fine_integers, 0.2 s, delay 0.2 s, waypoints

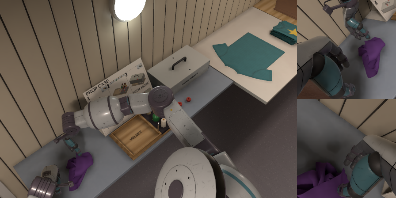R 814 35 878, -42 0 -91, 91 1 -42, 54, tips 21 21 154, 30 95 155, 6 95 154. L 657 215 989, -1 1 -100, -93 37 1, 46, tips 21 -25 153, 30 -91 155, 6 -91 155. Base. Camera -5 272 2230, 46 -44 -77, -68 -73 0
81404,3540,87813,-19739,-19916,4373,5372,2118,2101,15356,2983,9493,15475,590,9531,15438,65666,21482,98851,17664,-25942,-200,4599,2083,-2486,15331,3011,-9100,15462,594,-9150,15454,0,0,0

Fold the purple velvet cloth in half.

81657,3435,87573,-19799,-19979,4275,5358,2129,2137,15357,2978,9464,15472,592,9479,15434,65736,21495,98800,17644,-25956,-188,4561,2095,-2462,15333,3009,-9104,15459,596,-9154,15450,4,43,1
